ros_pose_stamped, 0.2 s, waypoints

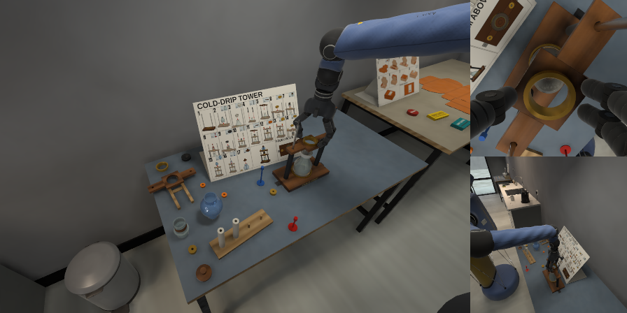R 768 -449 222, -2 0 -100, -68 -73 1, 67, tips 0 -46 176, 15 44 178, -15 44 178. Base. Head -10 43. Camera 138 -22 774, 72 -13 -69, -18 -98 0
pose: {position: {x: 0.7683, y: -0.4489, z: 0.2215}, orientation: {x: 0.931, y: -0.365, z: -0.011, w: 0.002}}
gripper: {position: 0.0674}
thumb: {thumb_x: 0.0000, thumb_y: -0.0456, thumb_z: 0.1764}
index: {index_x: 0.0152, index_y: 0.0444, index_z: 0.1781}
middle: {middle_x: -0.0152, middle_y: 0.0442, middle_z: 0.1783}
base: {forward: 0.0000, left: 0.0000, turn_left: 0.000}
head: {pan: -0.178, tilt: 0.752}

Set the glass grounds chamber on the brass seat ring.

pose: {position: {x: 0.7686, y: -0.4488, z: 0.2237}, orientation: {x: 0.931, y: -0.365, z: -0.011, w: 0.002}}
gripper: {position: 0.0682}
thumb: {thumb_x: 0.0000, thumb_y: -0.0454, thumb_z: 0.1764}
index: {index_x: 0.0152, index_y: 0.0450, index_z: 0.1782}
middle: {middle_x: -0.0152, middle_y: 0.0446, middle_z: 0.1783}
base: {forward: 0.0000, left: 0.0001, turn_left: 0.000}
